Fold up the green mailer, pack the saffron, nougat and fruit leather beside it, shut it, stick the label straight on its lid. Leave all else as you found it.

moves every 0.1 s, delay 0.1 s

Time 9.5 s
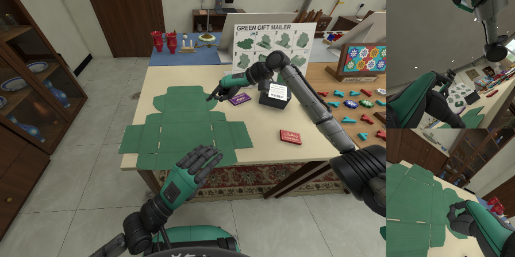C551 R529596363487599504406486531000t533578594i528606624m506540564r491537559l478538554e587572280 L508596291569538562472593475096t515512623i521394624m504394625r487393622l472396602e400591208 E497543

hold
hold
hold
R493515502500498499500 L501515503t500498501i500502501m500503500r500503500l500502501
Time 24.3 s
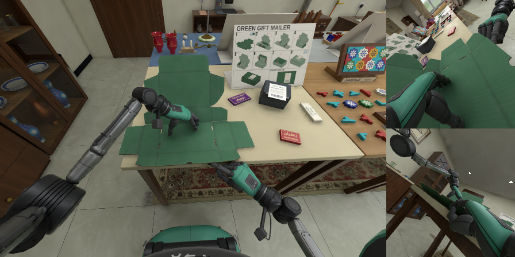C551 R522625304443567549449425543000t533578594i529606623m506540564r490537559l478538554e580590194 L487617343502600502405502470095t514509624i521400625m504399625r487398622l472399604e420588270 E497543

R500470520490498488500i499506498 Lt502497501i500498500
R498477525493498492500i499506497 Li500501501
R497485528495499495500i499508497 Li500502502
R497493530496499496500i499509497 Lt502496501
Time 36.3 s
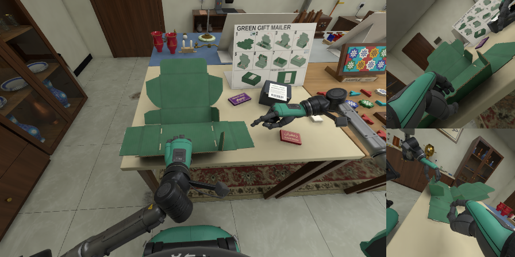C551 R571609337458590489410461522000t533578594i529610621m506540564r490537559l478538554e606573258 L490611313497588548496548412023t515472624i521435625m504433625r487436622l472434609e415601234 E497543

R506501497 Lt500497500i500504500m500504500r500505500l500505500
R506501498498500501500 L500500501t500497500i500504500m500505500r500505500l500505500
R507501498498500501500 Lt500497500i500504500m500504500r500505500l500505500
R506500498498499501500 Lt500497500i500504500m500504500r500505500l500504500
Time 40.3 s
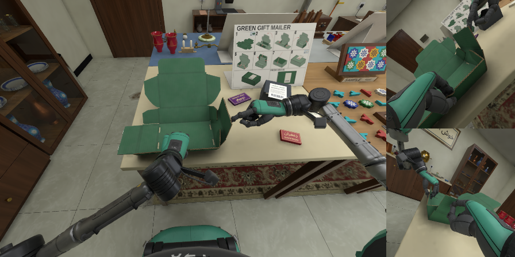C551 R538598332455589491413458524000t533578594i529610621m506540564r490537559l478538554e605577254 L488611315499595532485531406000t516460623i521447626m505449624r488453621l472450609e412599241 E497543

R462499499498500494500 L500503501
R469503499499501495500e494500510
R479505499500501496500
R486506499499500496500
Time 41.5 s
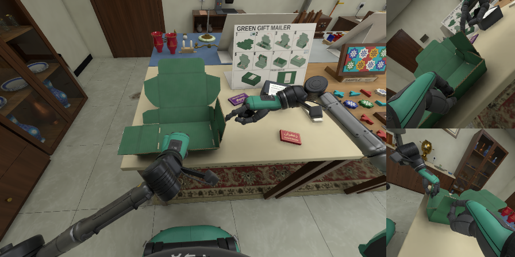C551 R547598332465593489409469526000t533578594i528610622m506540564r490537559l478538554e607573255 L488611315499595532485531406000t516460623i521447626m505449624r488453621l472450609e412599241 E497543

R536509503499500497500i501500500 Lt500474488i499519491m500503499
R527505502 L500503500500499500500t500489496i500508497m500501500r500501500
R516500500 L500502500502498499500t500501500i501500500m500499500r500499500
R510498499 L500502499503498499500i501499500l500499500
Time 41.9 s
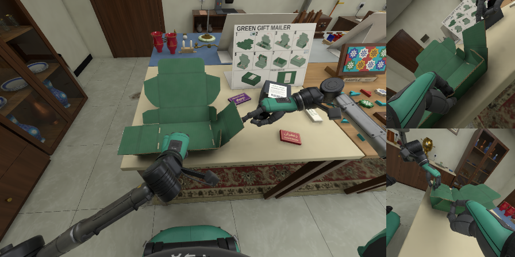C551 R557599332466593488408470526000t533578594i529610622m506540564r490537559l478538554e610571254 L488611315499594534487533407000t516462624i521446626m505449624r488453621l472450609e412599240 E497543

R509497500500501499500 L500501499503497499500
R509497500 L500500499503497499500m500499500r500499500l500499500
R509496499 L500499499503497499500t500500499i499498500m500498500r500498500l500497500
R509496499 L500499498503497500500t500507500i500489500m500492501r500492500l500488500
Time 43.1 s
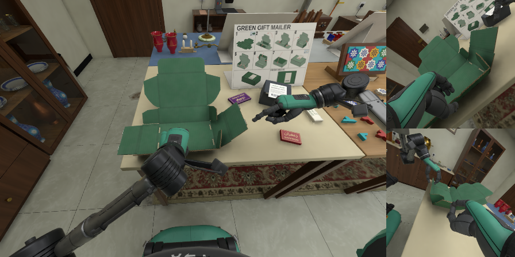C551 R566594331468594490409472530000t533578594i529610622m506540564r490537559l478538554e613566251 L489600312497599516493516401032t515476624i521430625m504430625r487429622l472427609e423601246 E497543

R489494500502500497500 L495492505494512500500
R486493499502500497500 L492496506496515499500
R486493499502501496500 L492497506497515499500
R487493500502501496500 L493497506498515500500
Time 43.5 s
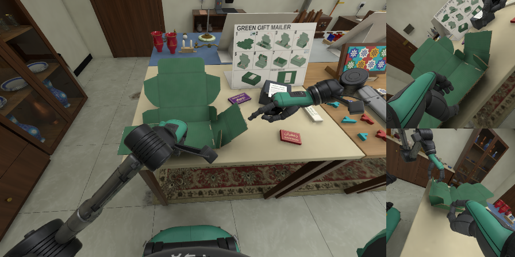C551 R561592331473596492407476529000t533578594i529610622m506540564r490537559l478538554e614565251 L486598314500599510475510404036t515478624i521427625m504428625r487427622l472425609e419599248 E497543

R487493500502500497500 L494496506498516499500
R487493500502500497500 L493497507497516499500
R486494500502501497500 L491497506497515499500
R486494500502501497500 L479499500499516498500
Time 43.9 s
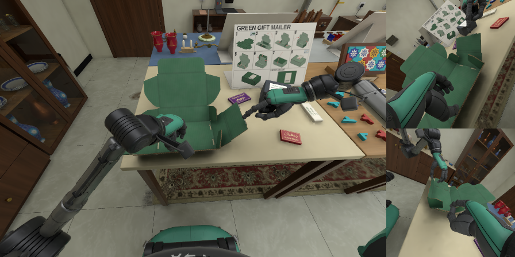C551 R555589332478597495407480530000t533578594i529610622m506540564r490537559l478538554e614564252 L482597316503600506451507413036t515478624i521427625m504428625r487427622l472425609e413596249 E497543

R487493500502500496500 L463502493501518497500
R486492499502500496500 L453503488502518497500
R486492499502501497500 L451503487502518497500
R487493500502501497500 L452503487502519497500
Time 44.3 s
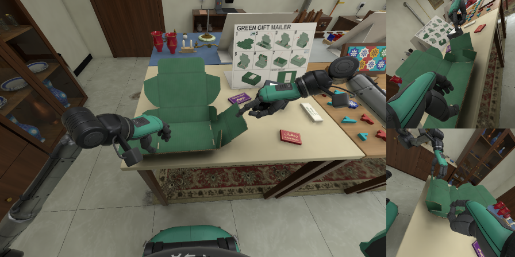C551 R550587332483598498406484530000t533578594i529610622m506540564r490537559l478538554e613564254 L465598313508599508432511428036t515478624i521427625m504428625r487427622l472425609e395589235 E497543

R487494500502501497500 L453503488502519497500
R487494500502500496500 L453503489502519497500e480480467
R487493500502500496500 L452503489502519497500e490488473
R487493500502501497500 L452503488501519497500e495492480
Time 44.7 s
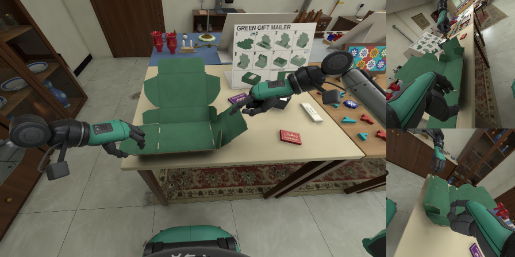C551 R544584332489599501405489530000t533578594i529610622m506540564r490537559l478538554e612564257 L442598308516598509414518453036t515478624i521427625m504428625r487427622l472425609e385580221 E497543

R487493500502501497500 L453504488501518497500e497495488
R491496500 L468503492500513498500
R497498500501500499500 L487502497
R500499500
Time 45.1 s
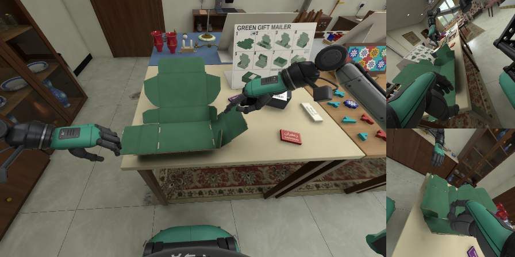C551 R541582332492600503405491531000t533578594i529610622m506540564r490537559l478538554e611564260 L432599305520598508408521466036t515478624i521427625m504428625r487427622l472425609e384578217 E497543

hold
L500500499500500500500
hold
Rt500499501
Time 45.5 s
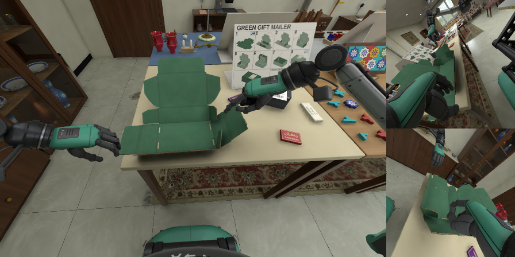C551 R541582332492600503405491531000t533578594i529610622m506540564r490537559l478538554e611564260 L431599305520598508408521466036t515478624i521427625m504428625r487427622l472425609e384579218 E497543

Rt499488513i498499501m500499509r500499503
Rt495463528i495498502m499506535r500497522l501496509
Rt490437529i493496502m499531554r499517552l500502535
Rt486428515m499564547r498551558l496532552
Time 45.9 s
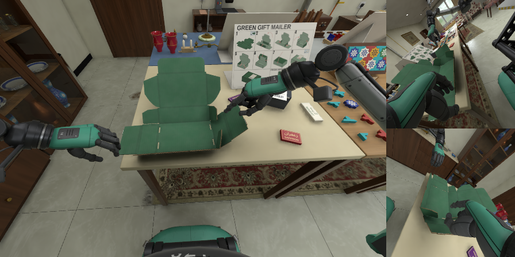C551 R541582332492600503405491531037t526530626i523607624m505557613r489542601l480535581e611564260 L431599305520598507408521466036t515478624i521427625m504428625r487427622l472425609e384579218 E497543

Rt487445501m499558524r498564536l491564537
Rr499546510l495558512
Rm499512499r500520499l499532495
Rm500504499r500512498l500513494
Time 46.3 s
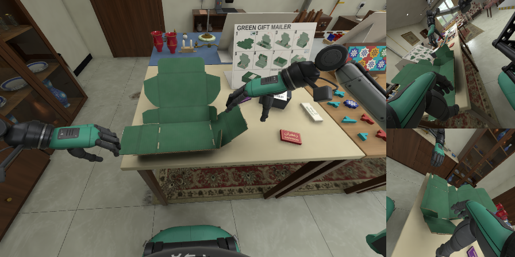C551 R541582332492600503405491531096t515489623i522606624m504604626r488599623l472598606e611564260 L431599305520598507408521466036t515478624i521427625m504428625r487427622l472425609e384579218 E497543

hold
hold
hold
Lt508497501i501494501m499498501
Lt534480496i502474498m499483503r500492501l500498500
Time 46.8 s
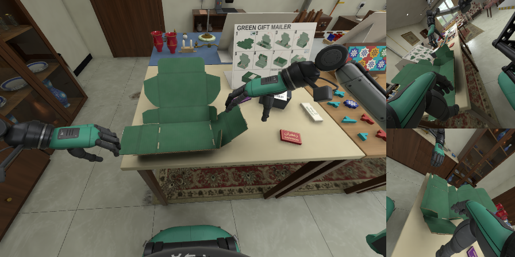C551 R541582332492600503405491531096t515488623i522606624m504606625r488607622l472603603e611564260 L431599305520598507408521466036t517478625i521426626m504427625r487427622l472425609e384579218 E497543

Lt550460482i504451488m500461502r499475501l497491499
Lt541444465i504445477m500433484r496446489l492472492
Lt510440456m501445479r496446481l490463484
Lt490456466i502483487r497465481l492466479
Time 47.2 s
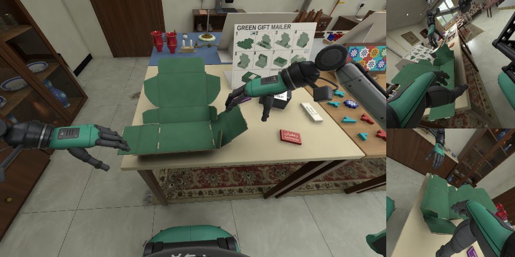C551 R541582332492600503405491531096t515488623i522606624m504606625r488607622l472603603e611564260 L431599305520598507408521466045t571430599i525370610m504370621r485384618l466405605e384579218 E497543

Lt491478481i501493493m500490492r499486490l496483486
Lt495494496i501499499m500500501r500496497l499493493
Lt496505507i501508507m500535518r501513509l500502501
Lt490512515i502519515m501588507r504566516l504531516
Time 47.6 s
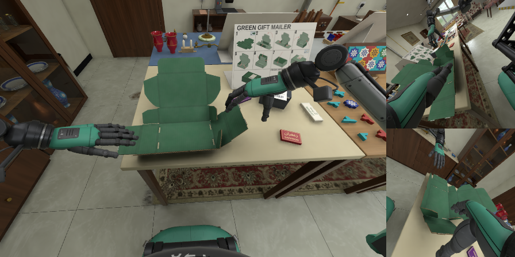C551 R541582332492600503405491531096t515488623i522606624m504606625r488607622l472603603e611564260 L431599305520598507408521466021t559399577i527363604m504363617r483365607l461380588e384579218 E497543

Lt482518517i502522515m501599462r506597482l513572505
Lt477516512m501562437r506578448l515575470
Lt484510505i501508504r503532447l508546454
Lt491506501i500507504l505511467
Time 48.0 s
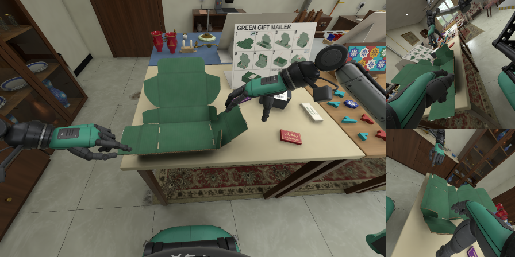C551 R541582332492600503405491531096t515488623i522606624m504606625r488607622l472603603e611564260 L431599305520598507408521466000t537417594i529384618m505461573r490463577l473461578e384579218 E497543

Lt497503501l503499486
Lt500503501r500499494
Lt500502500l501499497
Lt500501500
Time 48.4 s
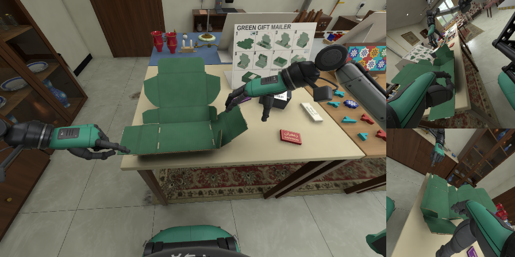C551 R541582332492600503405491531096t515488623i522606624m504606625r488607622l472603603e611564260 L431599305520598507408521466000t533421595i529390622m506460564r490463560l478463555e384579218 E497543

hold
hold
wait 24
R479502506499498498500t500502501i499498501m500498500r500497500l500501500 L496501498500499500500
R458505512499496497500t500505501i499495501m500496500l500498501 L492502496500498500500
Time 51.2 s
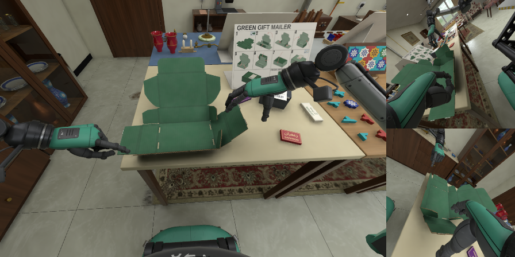C551 R538583333492600502405492530096t515488623i521606624m504606625r488606622l472603603e608565263 L431599305519598508408521466000t533422595i529390622m506460564r490463559l478463554e384579217 E497543

R448506515499495497500i500495501m500495500r500496500l500498501 L490503495500498500500
R449506514499495497500 L491504495500498500500
R452511511500496497500 L497507496499497500500
R455516508501497497500 L503510497500496500500
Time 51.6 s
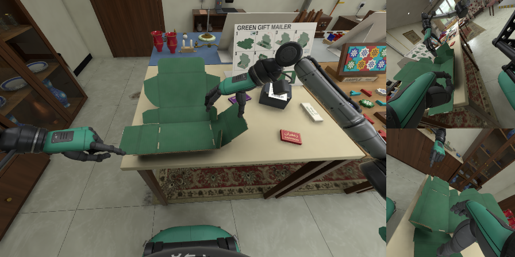C551 R517586339497600500403497523093t515493624i521601625m504601625r488602622l472601604e593569278 L428601303519598508410521462000t533422595i529390622m506460564r490463559l478463554e386579213 E497543

R455519506500498498500 L508513498500496500500
R456521506500498499500 L511515499500496500500
R464530508501497499500 L512517500500495500500
R475540510501496500500 L512517500500495500500
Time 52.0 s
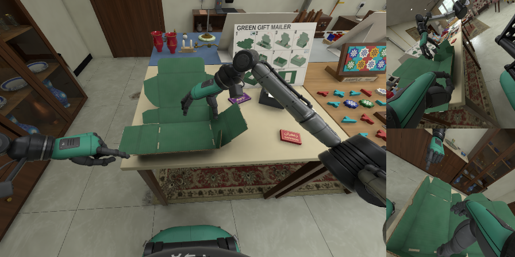C551 R499596343500600500402500519093t515493624i521601625m504601625r488602622l472601604e579572284 L432608302519598509412521456000t533422595i529390622m506460564r490463559l478463554e388582210 E497543

R488549507 L512517499500495500500
R497551502 L512517499501495500500
R501542499 L512516499501495500500
R500528499e500506494 L511515499500495500500
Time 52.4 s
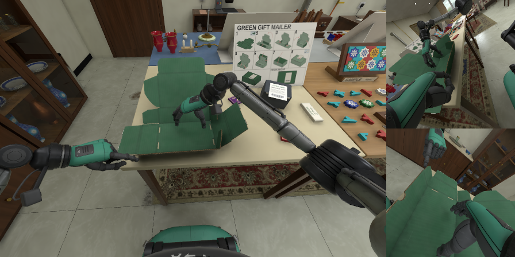C551 R496614344500600499401500517093t515493624i521601625m504601625r488602622l472601604e575578282 L436614302518598511415521451000t533422595i529390622m506460564r490463559l478463554e392584206 E497543

R500514500 L507509500
R502511499m500502501
Rt500501501 L500501502
Rm500503502
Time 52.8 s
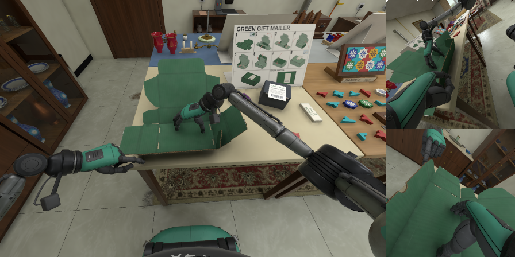C551 R496617345499600501401499517093t515492624i521601625m504599624r488602622l472601604e576579282 L438618302518598511417521448000t533422595i529390622m506460564r490463559l478463554e393585206 E497543

hold
hold
hold
Rm499504501 L499500502
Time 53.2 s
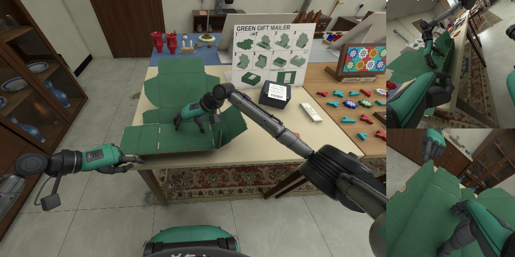C551 R496617345498600501401498517093t515493624i521601625m504600625r488602622l472601604e576579282 L438618302518598511417521448000t533422595i529390622m506460564r490463559l478463554e393585206 E497543

hold
Rm499505501
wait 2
Rm500506501
L499499504500500501500
Rt501500500 L497489518498502504500
Rt501500500m500506501 L496480532496504506500
Rm500506501 L499482537497506505500
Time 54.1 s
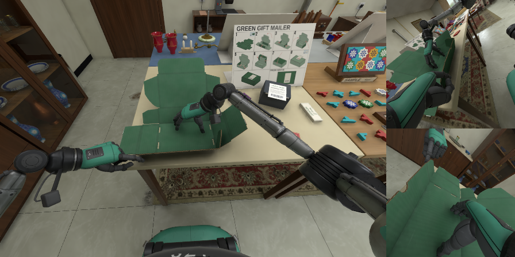C551 R496617346498600502401498517093t515493625i521601625m504600625r488602622l472601604e576579282 L437614309513599508415516450000t533422595i529390622m506460564r490463559l478463554e389584217 E497543

Rm499507501 L504488534499508502500i500499499
L509491529500509500500
L514492524500509499500
Rm499508500 L519494519500509499500i499497499
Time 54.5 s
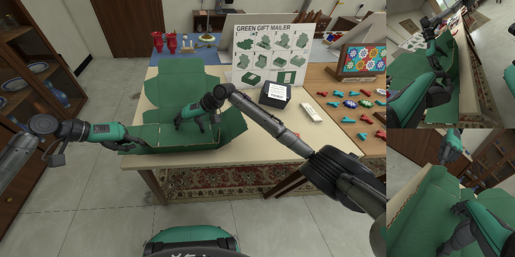C551 R496617345498600502401498517093t515493624i521601625m504600626r488602622l472601604e576579282 L440610320512599506409513460000t533422595i529392622m506460564r490463559l478463554e389584235 E497543

L522495514500509500500
L523497508500509500500i499496499
L523499503500509499500
Rm499509500 L522502499500507499500
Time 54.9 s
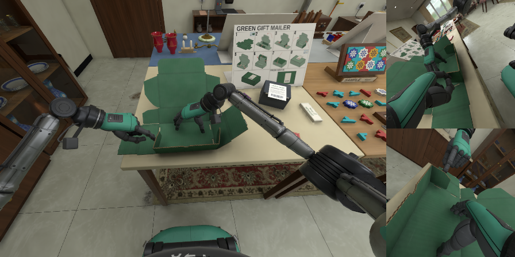C551 R496617345498600502401498517093t515493624i521601625m504600626r488602622l472601604e576579282 L450608324513599504405513473000t533422595i528390622m506460564r490463559l478463554e393585245 E497543

L520504495500505500500i501498499
Rm499509499 L515505494
L509505494
Rm499509499 L507505494i501500499
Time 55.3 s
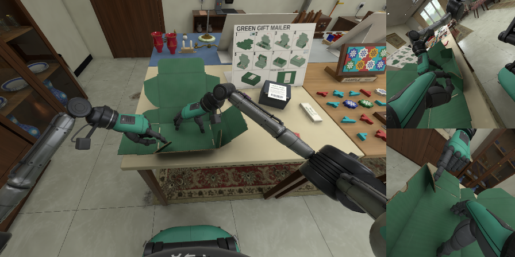C551 R496617345498600501401498517094t515493624i521601625m504603625r488602622l472601604e576579282 L457609322513599503403513479000t533422595i528388621m506460564r490463559l478463554e395587245 E497543

Rt501500500 L504503496
Rm499505500 L491497506i501500500
Rm500503501 L475492516i501500500
L466493513
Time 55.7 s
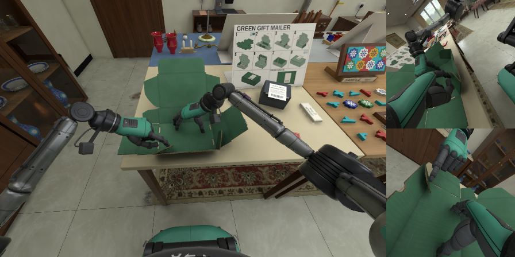C551 R496617345499600501401499517096t515492624i521601625m504605625r488602622l472601604e575578282 L454608323513599503403514479000t533422595i529389620m506460564r490463559l478463554e394586246 E497543

Rm500502501 L462497507i500501501
Rm499501501 L461499511500498499500i500501501
L461498519501495498500
Rm500500501 L462498524500493498500
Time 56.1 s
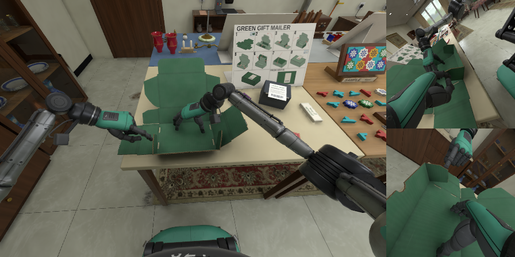C551 R496617345498600501401498517096t515492624i521601625m504605625r488602622l472601604e576579282 L440607327515599504404515477000t533422595i529390621m506460564r490463559l478463554e390582245 E497543

Rm500499501 L464499525500493498500
L473500530
Rm500498501 L483502534501499499500
Rm500498501 L488503537501500499500
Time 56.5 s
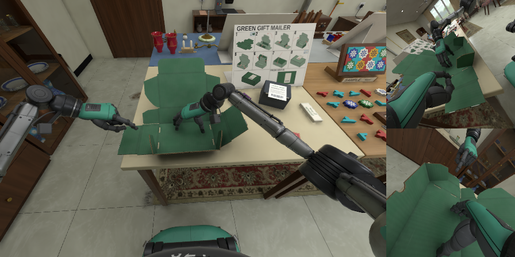C551 R496617345498600501401498517096t515492624i521601625m504604625r488602622l472601604e576579282 L426606340518598506407519470000t533422595i529390621m506460564r490463559l478463554e392580253 E497543

Rt501501500m500497501 L488504537
Rt501502500 L488503538501500499500
Rm500496501 L489504538501499499500
Rt500503501 L496511542
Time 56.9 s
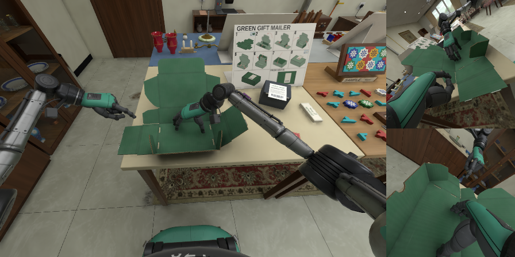C551 R495617345498600501401498517096t515491624i521601625m504604625r488602622l472601604e576579282 L421608354520598506407521470000t533422595i529390621m506460564r490463559l478463554e398575268 E497543

L507516543501498501500
Rm500495502 L524514530501499501500
Rt501504501 L535508511500501502500
Rt500504501m500494502 L528505485499501504500
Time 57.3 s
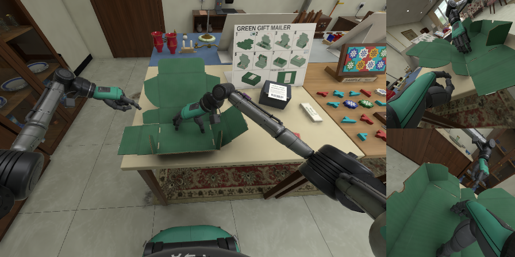C551 R495617345498600501401498517096t515491624i521601625m504604625r488602622l472601604e576579282 L429613367519598506407520469000t533422595i529390621m506460564r490463559l478463554e408570279 E497543

L516502465499500506500
Rt500504501 L511497461499498505500
Rm500493502 L512492468499496502500i501500500
Rt500505502m501493502l500498501 L516490477499494500500
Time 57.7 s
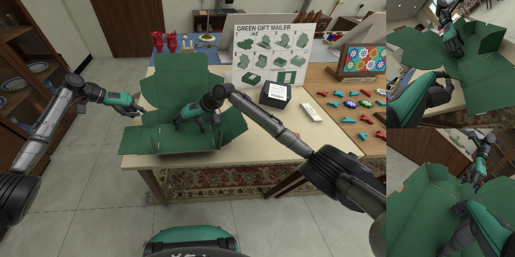C551 R495617345498600502401498517096t515491624i521601625m503603625r488602622l473601604e576579282 L435611353513599506407514466000t533422595i528390622m506460564r490463559l478463554e400580265 E497543

Rm501492502 L520490483499492500500
Rt501506502 L523492488499491500500
Rl499501500 L525494493500491499500
Rm501491501 L526497498500490499500i501498499
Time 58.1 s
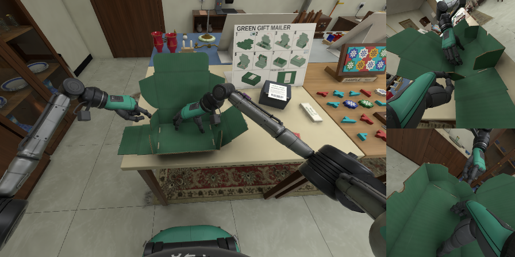C551 R495617345498600502401498517095t515492624i521601625m504603625r488602622l473599605e576579282 L443608348512599507411513456000t533422595i528392622m506460564r490463559l478463554e399583258 E497543

L526500502500488500500
L525504505500486500500i501497499
Rt500506501m500490501 L523506506500486500500
L517507506500490500500i501497499
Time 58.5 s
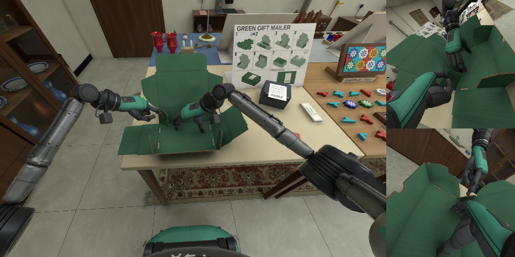C551 R495617345498600501401498517096t515492624i521601625m504603625r488602622l472601604e576579282 L453608348511599509421514440000t533422595i529390622m506460564r490463559l478463554e402587256 E497543

L511507506500493500500
Rm501489502 L508507506500495500500
Rt500507502 L506505505500497500500
Rm501488502 L492497499500503500500
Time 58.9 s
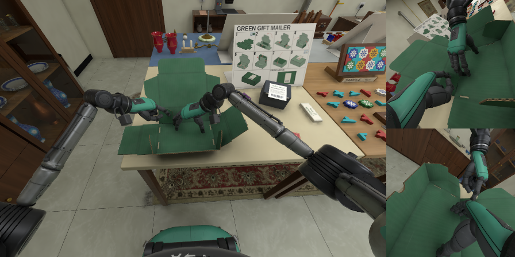C551 R495617345498600501401498517096t515491624i521601625m504603625r488602622l472601604e576579282 L458611350510599509428514432000t533422595i529389621m506460564r490463559l478463554e405588257 E497543

Rt500508502 L477488492500511500500i500500499
L471489493500514500500i499501500
Rm501487502 L475495500500513500500
L478500504499511500500
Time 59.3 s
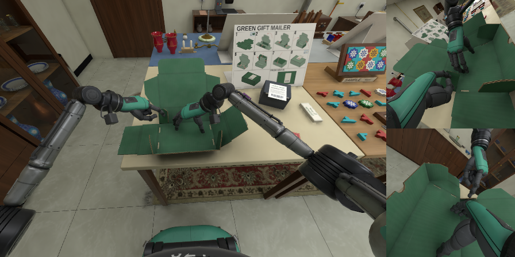C551 R495617345498600502401498517095t515492624i521601625m504603625r488602622l472601604e576579282 L449607348511599509418514445000t533422595i529389621m506460564r490463559l478463554e399585257 E497543

Rm501487502 L478500503499510499500i500501501
L475501493501510496500
Rt500508501m500486501 L473503481504510492500
L471504475504510490500
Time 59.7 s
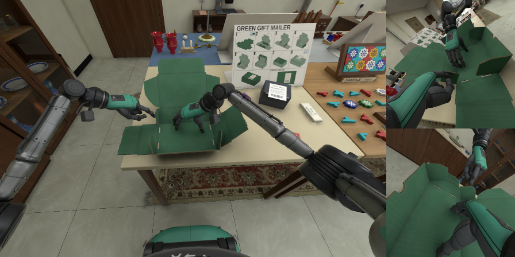C551 R495617345498600501401498517095t515492624i521601625m504603625r488602622l472601604e576579282 L438607345518598509411521458000t533422595i529390622m506460564r490463559l478463554e395583253 E497543

Rm500485501 L472504476504509490500
L482503485503506493500
Rt501509502 L493502495
Rt501510503
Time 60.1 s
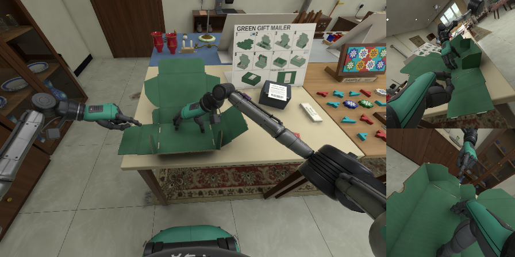C551 R495617345498600501401498517095t515491624i521601625m504601625r488602622l472601604e576579282 L431608338529595512411531468000t533422595i529390622m506460564r490463559l478463554e393584246 E497543

Rm501486502
hold
hold
L501501501
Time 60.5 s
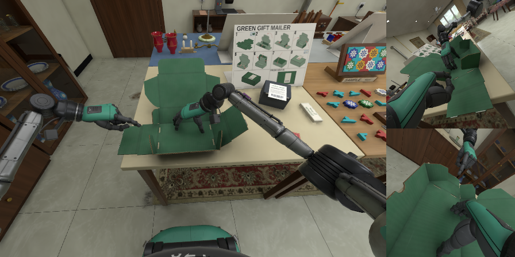C551 R495617345498600502401498517093t515493625i521601625m504601625r488602622l472601604e576579282 L431608338529595511411531467000t533422595i529390622m506460564r490463559l478463554e392584247 E497543

Rm501487501 L501501501499500500500
hold
Rt500509501 L500501501
hold
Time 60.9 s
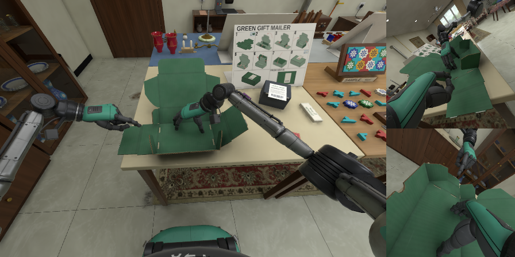C551 R495617345498600502401498517093t515493624i521601625m504601625r488602622l472601604e576579282 L431608338529595511411531467000t533422595i529390622m506460564r490463559l478463554e393584247 E497543

hold
R502498496498504498500t500507500i500496500m500493500r500496500l500497501 L498501500499500499500
R502484493498508498500t500516503i499491502m500495501r500492500l500495503 L495501498
R500471493499510499500t501527501i499483502m500494500 L494501497499500499500
